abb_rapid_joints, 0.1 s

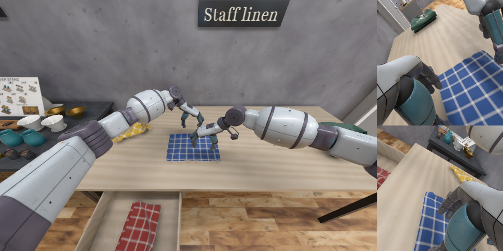R joints 93 50 -83 106 93 -48 -27, 657 -80 921, 1 5 -100, 24 97 5, 76, tips 21 10 153, 30 106 155, 6 106 154. L joints 92 20 -70 62 -83 70 124, 839 -19 917, -1 0 -100, 0 100 0, 75, tips 21 -10 154, 30 -106 155, 5 -106 155. Torso joints 484. Base. Head 0 40. Camera 198 0 1457, 76 0 -64, 0 -100 0
T_ROB_R: MoveAbsJ [92.7,50.0,-83.3,106.5,92.6,-48.4,-27.0], vmax, fine, tool0;
T_ROB_R: g_MoveTo 76.0;
T_ROB_R: Set_thumb [21.2,9.6,153.0];
T_ROB_R: Set_index [29.8,106.1,154.6];
T_ROB_R: Set_middle [6.1,105.9,154.5];
T_ROB_L: MoveAbsJ [91.8,20.1,-69.7,62.3,-82.8,69.9,123.6], vmax, fine, tool0;
T_ROB_L: g_MoveTo 75.2;
T_ROB_L: Set_thumb [21.3,-10.2,153.7];
T_ROB_L: Set_index [30.0,-105.9,154.7];
T_ROB_L: Set_middle [5.3,-105.9,154.6];
Set_torso [484.1];
Set_base [0.0,0.0,0.0];
Set_head [0.1,40.2];

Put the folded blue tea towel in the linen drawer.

T_ROB_R: MoveAbsJ [93.3,46.1,-84.1,102.1,96.0,-51.3,-33.7], vmax, fine, tool0;
T_ROB_R: Set_thumb [21.3,9.5,153.0];
T_ROB_R: Set_index [29.8,106.3,154.6];
T_ROB_R: Set_middle [6.1,105.3,154.5];
T_ROB_L: MoveAbsJ [90.8,19.6,-70.0,61.3,-83.2,69.0,122.6], vmax, fine, tool0;
T_ROB_L: g_MoveTo 75.7;
T_ROB_L: Set_thumb [21.3,-10.0,153.7];
T_ROB_L: Set_index [29.9,-106.1,154.7];
T_ROB_L: Set_middle [5.4,-106.1,154.7];
Set_base [0.1,0.0,0.0];
Set_head [0.2,40.1];
